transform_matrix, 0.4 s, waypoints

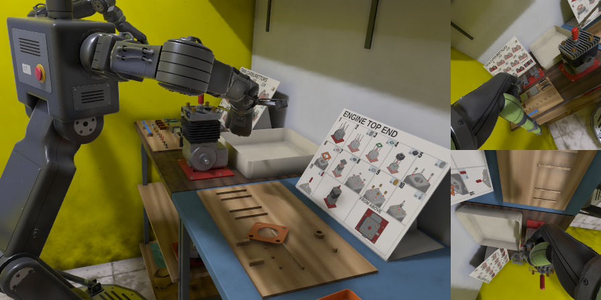R 404 -353 240, 85 52 -10, -16 7 -99, 0, tips 16 43 123, 17 53 124, 7 45 63, -10 43 55, -22 42 51. L 377 167 356, 0 1 -100, -89 46 1, 72, tips 15 12 123, 15 -105 124, 6 -44 75, -10 -40 66, -21 -39 60. Base. Camera -491 -1045 559, 71 61 -35, 67 -74 4
right matrix: 0.508 -0.158 0.847 0.404 -0.850 0.065 0.523 -0.353 -0.138 -0.985 -0.101 0.240; gripper: 0.000; thumb: 0.016 0.043 0.123; index: 0.017 0.053 0.124; middle: 0.007 0.045 0.063; ring: -0.010 0.043 0.055; little: -0.022 0.042 0.051
left matrix: -0.456 -0.890 -0.002 0.377 -0.890 0.456 0.008 0.167 -0.006 0.006 -1.000 0.356; gripper: 0.072; thumb: 0.015 0.012 0.123; index: 0.015 -0.105 0.124; middle: 0.006 -0.044 0.075; ring: -0.010 -0.040 0.066; little: -0.021 -0.039 0.060
base: 0.000 0.000 0.000

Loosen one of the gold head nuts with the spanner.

right matrix: 0.501 -0.158 0.851 0.403 -0.856 0.059 0.514 -0.350 -0.131 -0.986 -0.106 0.238; thumb: 0.022 0.076 0.104; index: 0.022 0.027 0.111; middle: 0.007 0.045 0.062
left index: 0.015 -0.106 0.124; middle: 0.006 -0.043 0.075; little: -0.021 -0.039 0.061
